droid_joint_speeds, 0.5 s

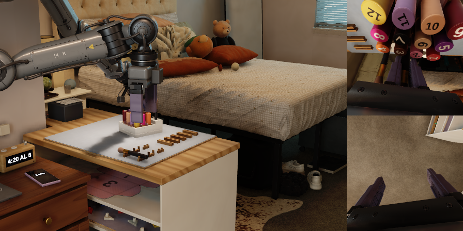R joints 24 -9 -33 83 18 -109 17, 500 7 1118, 0 0 -100, 0 100 0, 94. L joints 16 24 95 42 -8 -39 -39, 227 825 906, 34 46 -82, -80 59 0, 20. Torso joints 771. Base. Camera 928 -1193 1460, -27 93 -27, 96 28 0

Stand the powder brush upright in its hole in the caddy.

[0.00, 0.00, 0.00, 0.00, 0.00, 0.00, 0.00, 0.00, -0.01, 0.03, 0.00, -0.09, 0.00, 0.05, -0.01, 0.63, 0.000, 0.000, 0.000, 0.000]
